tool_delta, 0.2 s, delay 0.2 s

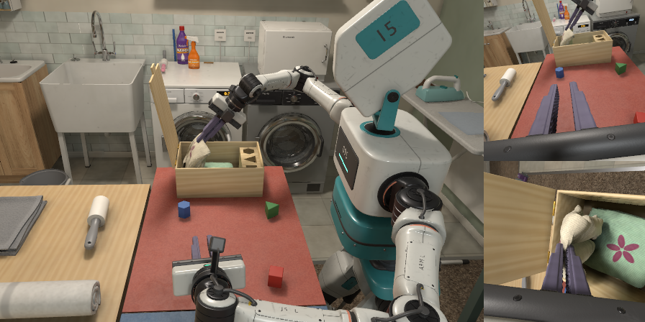R -122 596 1173, -63 77 -4, 77 63 5, 5. L -67 569 624, -17 31 94, 98 0 18, 20. Base. Camera 773, 2 50 87, 100 -3 0

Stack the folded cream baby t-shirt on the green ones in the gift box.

R500527495495500500498
